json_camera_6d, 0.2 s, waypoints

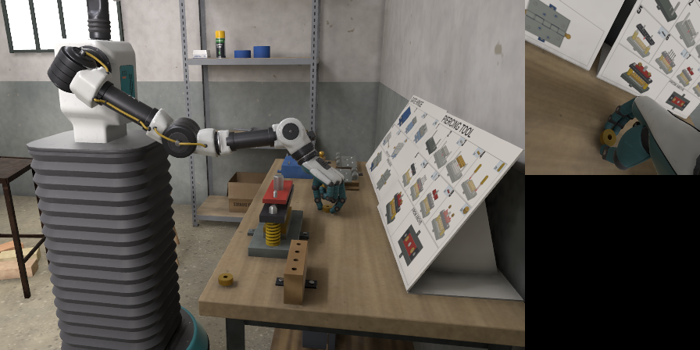R 176 84 1100, 1 96 29, 89 12 -44, 21, tips 15 25 125, 24 63 125, 6 61 126, -10 40 66, -21 39 60. Base. Camera 411, -1 -96 -28
{"arm": {"position": [0.176, 0.084, 1.100], "rotation": [0.451, -0.260, 0.854, 0.893, 0.118, -0.435], "gripper": 0.021, "thumb": [0.015, 0.025, 0.125], "index": [0.024, 0.063, 0.125], "middle": [0.006, 0.061, 0.126], "ring": [-0.010, 0.040, 0.066], "little": [-0.021, 0.039, 0.060]}, "base": [0.000, 0.000, 0.000]}

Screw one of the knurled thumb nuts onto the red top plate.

{"arm": {"position": [0.176, 0.084, 1.100], "rotation": [0.451, -0.260, 0.854, 0.893, 0.118, -0.435], "gripper": 0.005, "thumb": [0.016, 0.038, 0.122], "index": [0.024, 0.055, 0.125], "middle": [0.006, 0.060, 0.125], "ring": [-0.010, 0.040, 0.063], "little": [-0.021, 0.039, 0.057]}, "base": [0.000, 0.000, 0.000]}
